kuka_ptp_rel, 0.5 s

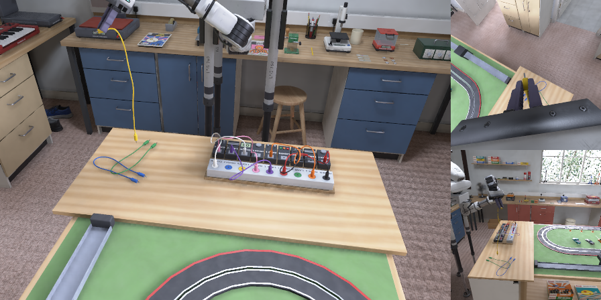R joints -10 111 58 85 93 90 -33, 715 -371 548, 44 -46 -77, -73 -68 -1, 11. Torso joints 672. Base. Camera 1761 160 890, -80 -11 -58, -15 99 2

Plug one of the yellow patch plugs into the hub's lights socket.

GRIP(0.0)
